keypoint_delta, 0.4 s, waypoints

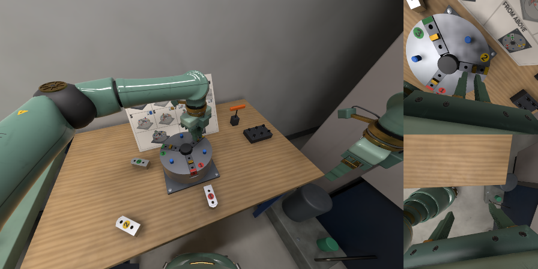R 387 339 192, 0 100 0, 86 0 51, 80. L -18 393 367, 0 100 0, 67 0 74, 17. Base. Camera 536, 0 72 69, 100 0 0

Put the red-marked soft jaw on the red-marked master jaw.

R500500500 L540520345537499495464499499 B500500500
